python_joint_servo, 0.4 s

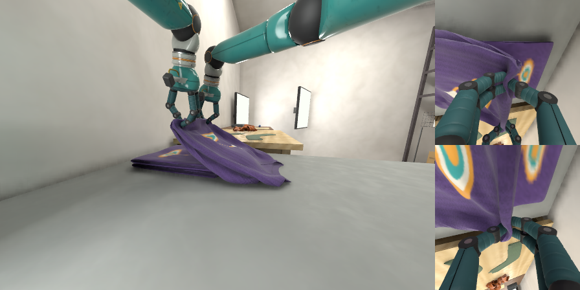R joints 123 57 -93 51 99 -68 -24, 760 -297 160, 41 -2 -91, 65 71 28, 2, tips 0 -8 143, 12 11 146, -12 11 146. L joints 139 5 -102 34 -68 76 101, 623 -161 161, 32 -2 -95, 68 70 22, 0, tips 0 8 142, 12 -9 145, -12 -8 144. Torso joints 385. Base. Head -28 10. Camera 178 -44 166, 87 -46 -18, -47 -88 0
right.servo_j([2.149, 0.987, -1.629, 0.882, 1.721, -1.181, -0.417])
right.gripper.move(0.002)
right.move_thumb(0.000, -0.008, 0.143)
right.move_index(0.012, 0.011, 0.146)
right.move_middle(-0.012, 0.011, 0.146)
left.servo_j([2.434, 0.084, -1.787, 0.586, -1.188, 1.328, 1.754])
left.gripper.move(0.000)
left.move_thumb(0.000, 0.008, 0.142)
left.move_index(0.012, -0.009, 0.145)
left.move_middle(-0.012, -0.008, 0.144)
torso.move(0.385)
base.move(0.000, 0.000, 0.000)
head.move(-0.489, 0.176)

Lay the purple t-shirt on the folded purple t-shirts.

right.servo_j([2.123, 0.948, -1.617, 0.861, 1.694, -1.110, -0.396])
right.gripper.move(0.000)
right.move_thumb(0.000, 0.002, 0.139)
right.move_index(0.012, 0.001, 0.141)
right.move_middle(-0.012, 0.000, 0.142)
left.servo_j([2.410, 0.088, -1.814, 0.569, -1.214, 1.317, 1.734])
left.move_thumb(0.000, -0.016, 0.127)
left.move_index(0.012, 0.013, 0.133)
left.move_middle(-0.012, 0.010, 0.134)
head.move(-0.487, 0.176)
